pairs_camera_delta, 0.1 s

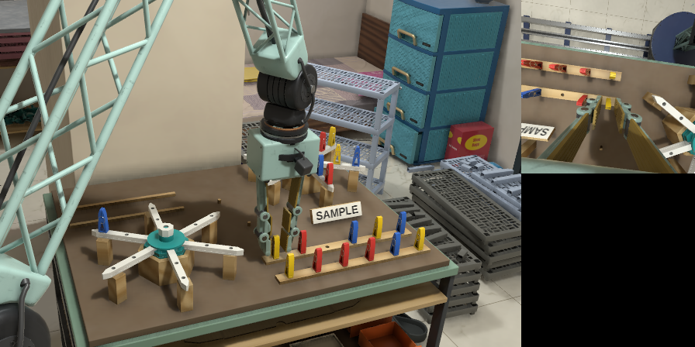R 32 138 1296, -5 89 45, -92 13 -36, 32. Base. Camera 1538, 5 -89 -45

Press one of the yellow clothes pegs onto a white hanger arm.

position x=+0 y=+4 z=+2 rotation rx=+0.1 ry=+0.2 rz=-0.3 | base forward=+0 left=+0 turn_left=+0.0
